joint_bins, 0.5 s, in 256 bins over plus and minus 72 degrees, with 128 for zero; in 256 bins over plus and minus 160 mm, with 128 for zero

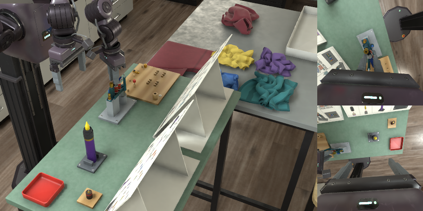R joints 164 36 -145 101 -84 51 128, 442 -289 328, 0 0 -100, 0 -100 0, 110. L joints 123 3 -110 94 -70 31 63, 436 -46 162, 0 1 -100, -89 46 0, 19. Torso joints 752. Base. Camera 1134 -1083 1047, -34 69 -63, 90 44 0

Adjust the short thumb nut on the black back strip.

128 128 128 128 128 128 128 255 127 127 127 128 128 127 128 0 128 128 128 128
